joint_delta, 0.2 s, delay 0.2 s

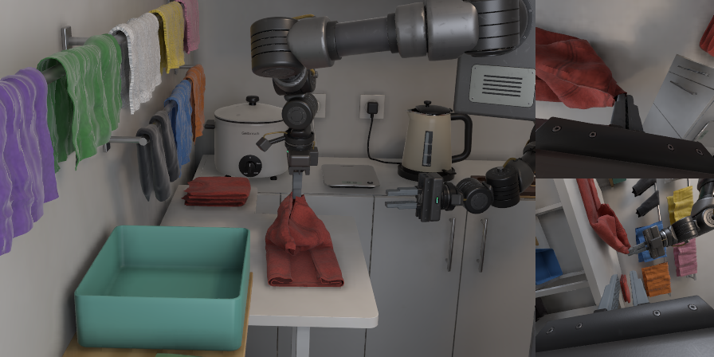R joints -18 24 -60 105 29 15 93, 300 -38 80, 83 56 0, 0 0 100, 20. L joints 82 16 -110 96 -60 -12 16, 496 82 99, 7 -14 -99, 45 -88 15, 2. Torso joints 905. Base. Camera -140 1589 645, 41 -86 -30, -90 -43 1

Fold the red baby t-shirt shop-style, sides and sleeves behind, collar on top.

R500501500504500498499500 L457386450317495550461498 T498 B500500500
